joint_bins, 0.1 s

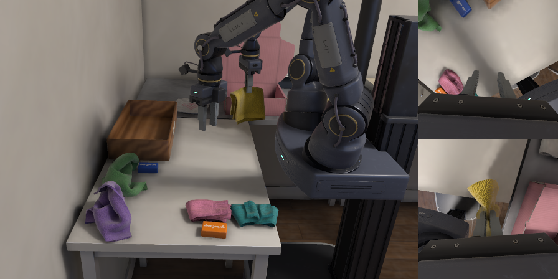R joints 56 -10 40 135 -18 50 -18, 254 -292 930, -3 -1 -100, 23 -97 0, 7. L joints -26 27 -4 106 -20 57 -5, 413 88 943, 0 0 -100, -65 -76 0, 38. Torso joints 481. Base. Camera 440 1113 1371, -3 -91 -42, -100 2 3

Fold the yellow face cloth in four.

130 127 129 128 129 128 141 12 128 128 128 128 128 128 128 88 128 128 128 128
